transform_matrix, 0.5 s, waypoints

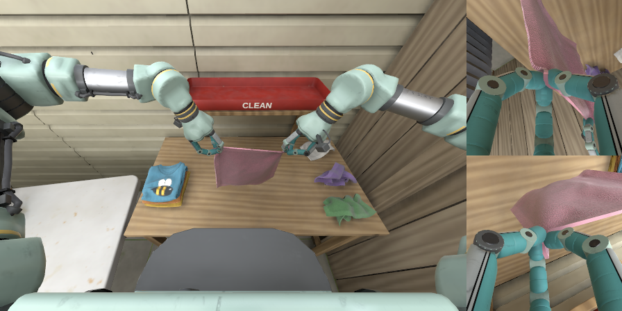R 463 -184 324, 3 40 -92, 61 72 34, 0, tips 0 -6 142, 1 7 141, -9 -4 142. L 465 57 325, 3 -39 -92, 100 -1 3, 0, tips 0 10 143, 5 -3 141, -6 -4 141. Base. Head 0 48. Camera 106 -1 701, 67 0 -75, 0 -100 0
right matrix: -0.792 0.610 0.031 0.463 0.569 0.718 0.402 -0.184 0.223 0.336 -0.915 0.324; gripper: 0.000; thumb: 0.000 -0.006 0.142; index: 0.001 0.007 0.141; middle: -0.009 -0.004 0.142
left matrix: 0.024 0.999 0.026 0.465 0.922 -0.012 -0.386 0.057 -0.386 0.033 -0.922 0.325; gripper: 0.000; thumb: 0.000 0.010 0.143; index: 0.005 -0.003 0.141; middle: -0.006 -0.004 0.141
base: 0.000 0.000 0.000
head: 0.000 0.838

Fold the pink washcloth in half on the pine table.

right matrix: -0.804 0.593 0.046 0.533 0.561 0.732 0.387 -0.185 0.196 0.337 -0.921 0.309; gripper: 0.031; thumb: 0.000 0.017 0.125; index: -0.024 -0.014 0.113; middle: 0.024 -0.014 0.114
left matrix: 0.042 0.995 0.086 0.536 0.928 -0.007 -0.374 0.057 -0.371 0.096 -0.924 0.310; gripper: 0.029; thumb: 0.000 -0.016 0.125; index: -0.022 0.013 0.115; middle: 0.022 0.013 0.115
base: 0.000 0.001 0.000
head: 0.006 0.840
